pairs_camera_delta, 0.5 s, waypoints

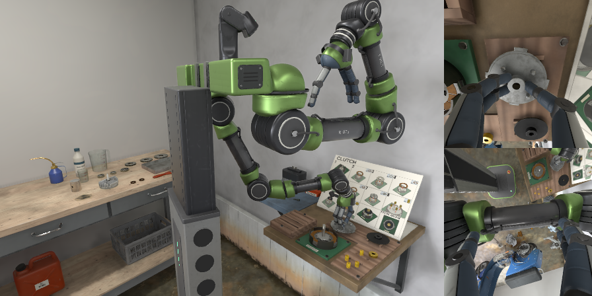R 315 -136 775, 3 96 27, 93 -13 34, 126, tips 0 -75 146, 12 74 147, -12 74 147. L 566 344 1279, 1 97 26, 88 -14 46, 21, tips 0 19 145, 12 -19 146, -12 -20 146. Base. Camera 1576, -4 -96 -27

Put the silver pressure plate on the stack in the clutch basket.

R: position x=+0 y=+0 z=+0 rotation rx=-0.1 ry=+0.0 rz=+0.0 | L: position x=-3 y=-20 z=-7 rotation rx=+0.0 ry=+0.0 rz=-0.1 grip=-15 thumb thumb_x=+0 thumb_y=-15 thumb_z=-6 index index_x=+0 index_y=+12 index_z=-4 middle middle_x=+0 middle_y=+13 middle_z=-4 | base forward=+0 left=+0 turn_left=+0.0
